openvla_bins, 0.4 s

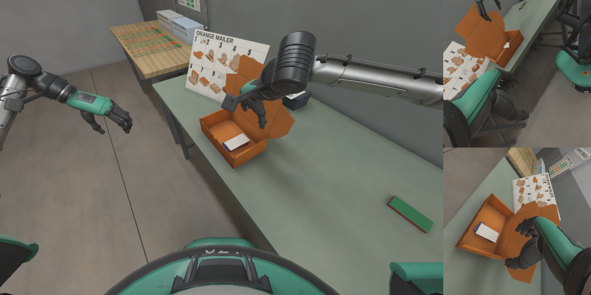R 96 -96 437, 24 49 84, -41 -73 54, 70, tips 15 4 124, 21 89 126, 4 89 125, -13 90 122, -28 91 108. L -371 -60 509, 1 62 78, -100 8 -5, 70, tips 14 -4 125, 21 -90 126, 4 -89 126, -13 -90 122, -27 -90 109. Base. Head 0 48. Camera 1339, 0 -61 -79

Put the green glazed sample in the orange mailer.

177 118 59 125 149 171 188 128 128 128 128 128 128 128 128 128 128 128 128 128 128 128 128 128 128 128 128 128 187 128 128 128 128 128 128 128 128 128 128 128 128 128 128 128 128 128 128 128 128
